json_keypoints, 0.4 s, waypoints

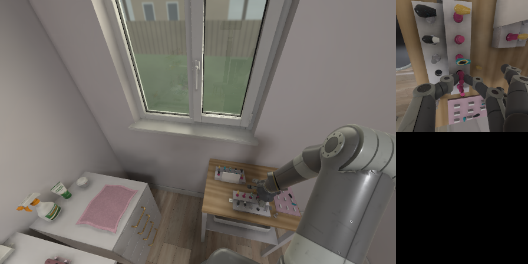R 530 -30 66, 22 2 -98, 97 10 22, 7, tips 0 -18 175, 30 94 176, 0 12 177, -30 94 176. Base. Camera 21 187 891, 74 28 -62, 35 -94 0
{"arm": {"points": [503.9, -32.5, 183.3, 516.9, -31.0, 63.3, 542.9, -28.2, 69.1], "thumb": [0.0, -18.0, 175.2], "index": [30.3, 94.5, 176.1], "middle": [0.0, 12.1, 177.5], "ring": [-30.3, 94.5, 175.9]}, "base": [0.0, 0.0, 0.000]}

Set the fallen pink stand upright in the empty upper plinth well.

{"arm": {"points": [515.0, -31.5, 177.1, 521.0, -31.2, 56.9, 540.7, -29.1, 59.5], "thumb": [0.0, -6.2, 171.0], "index": [30.3, 94.1, 176.2], "middle": [0.0, -6.5, 168.7], "ring": [-30.3, 94.5, 175.8]}, "base": [0.1, 0.0, 0.000]}
